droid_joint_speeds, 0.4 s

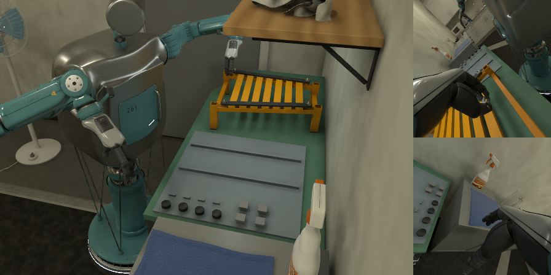R joints 141 86 -100 139 81 -91 63, 401 -340 262, 0 0 -100, 98 -21 0, 96, tips 15 -12 123, 21 106 124, 4 106 125. L joints 119 121 -90 116 123 -93 -64, 256 463 184, 1 -1 -100, -41 91 -1, 14, tips 15 -30 124, 24 -59 126, 6 -59 125. Torso joints 237. Base. Camera 1017 -815 852, -47 68 -57, 82 57 -1

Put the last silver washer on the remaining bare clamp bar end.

[-0.04, 0.01, -0.03, 0.01, -0.05, 0.04, 0.01, 0.00, 0.000, 0.000, 0.000, 0.000, 0.000, 0.000, 0.000, 0.000, 0.000, -0.20, 0.00, 0.10, -0.81, -0.02, -0.35, -0.71, 1.00, 0.000, 0.000, 0.000, 0.000, 0.000, 0.000, 0.000, 0.000, 0.000, 0.014, 0.000, 0.000, 0.000]
